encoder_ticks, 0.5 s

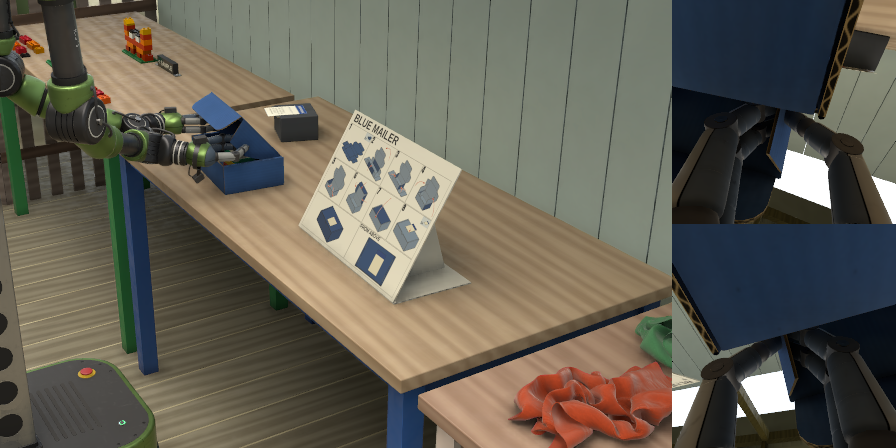R joints -41 -2 69 -87 -79 28, 546 -80 114, 100 -1 -3, 1 99 16, 0, tips 0 -9 144, 12 5 146, -12 5 146. L joints -21 -9 76 -108 -47 30, 571 128 116, 96 -28 -4, 28 96 -5, 0, tips 0 7 145, 12 -8 146, -12 -6 146. Torso joints 735. Base. Camera -510 -2223 995, 48 77 -42, 85 -53 0
1581,2022,2836,1061,1145,2369,0,0,-9,144,12,5,146,-12,5,146,1811,1941,2909,815,1510,2393,0,0,7,145,12,-8,146,-12,-6,146,735,0,0,2048

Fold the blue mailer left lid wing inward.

1558,1990,2872,1071,1126,2364,0,0,-11,144,12,7,147,-12,7,146,1829,1935,2916,795,1536,2396,0,0,-15,132,12,12,135,-12,11,136,734,0,0,2048
